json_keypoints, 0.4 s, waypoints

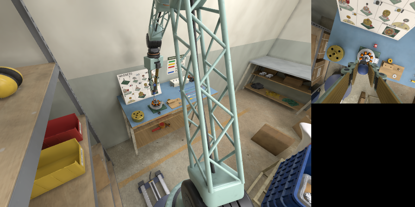R 779 -218 255, 0 0 -100, 18 -98 0, 31. Base. Camera 54 169 745, 67 -37 -64, -49 -87 0
{"arm": {"points": [779.0, -218.4, 374.7, 774.6, -193.4, 254.7, 783.9, -243.2, 254.7]}, "base": [0.0, 0.0, 0.000]}

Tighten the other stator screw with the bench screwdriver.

{"arm": {"points": [779.3, -219.0, 379.8, 778.9, -208.1, 259.8, 779.9, -229.3, 259.7]}, "base": [0.1, 0.0, 0.000]}
